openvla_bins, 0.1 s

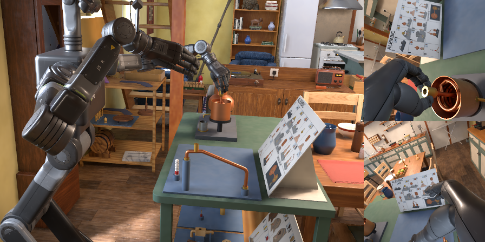R -13 -178 1124, 25 26 93, 95 14 -29, 96, tips 15 -12 123, 21 106 124, 4 106 125, -13 107 122, -28 104 102. L 189 -146 1773, 26 88 40, -47 -25 85, 13, tips 16 -32 124, 24 -61 125, 6 -58 126, -10 -43 55, -22 -42 51. Base. Camera 609, 3 -95 -30

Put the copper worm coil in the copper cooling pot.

128 128 128 128 128 128 255 128 128 128 128 128 128 128 128 128 128 128 128 128 128 128 128 128 128 128 128 128 0 128 128 128 128 128 128 128 128 128 128 128 128 128 128 128 128 128 128
